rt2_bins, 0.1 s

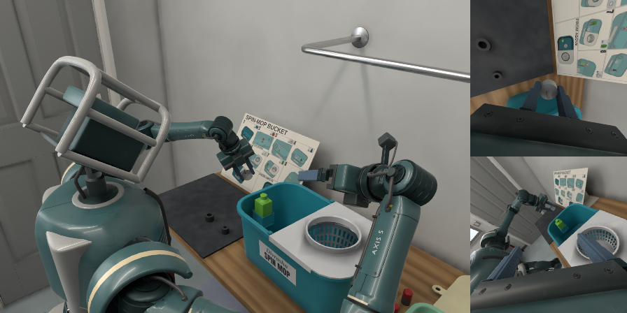R 461 -201 416, 3 89 -46, 89 -23 -39, 110. L 521 236 207, 44 1 -90, 88 -20 43, 31. Base. Camera -22 -684 810, 43 78 -45, 87 -48 -2

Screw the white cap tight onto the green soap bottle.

0 128 128 128 128 128 128 0 125 112 133 123 144 143 191 128 128 128
